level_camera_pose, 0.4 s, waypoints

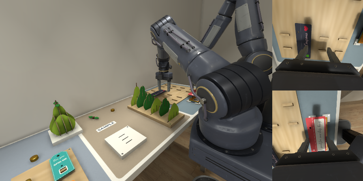R 382 295 762, 0 100 0, 67 0 -74, 58. L 177 290 833, 0 100 -1, 67 -1 -74, 67. Base. Camera 343, -3 32 95, 100 8 0
R595574441500600500567500426058 L544572458500600499567499426067 B500500500

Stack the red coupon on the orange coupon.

R596577438500600500567500426048 L535576469500600500567500426067
